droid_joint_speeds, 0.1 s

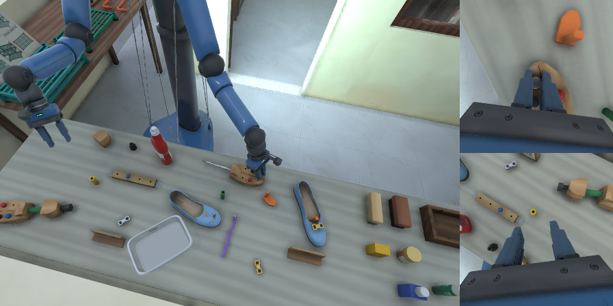R joints -15 29 78 17 -83 145, 651 1 235, 31 39 -86, 78 -62 0, 45. L joints 58 25 54 -5 -62 -164, 362 691 50, 10 29 -95, 95 -32 0, 17. Torso joints 843. Base. Camera 837 719 980, -48 -18 -86, -42 91 5

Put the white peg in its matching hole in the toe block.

[0.03, -0.05, 0.10, 0.03, -0.04, -0.02, 0.52, 0.01, -0.46, 1.24, 0.07, -0.59, -0.09, 1.00, 0.000, 0.000, 0.000, 0.00]
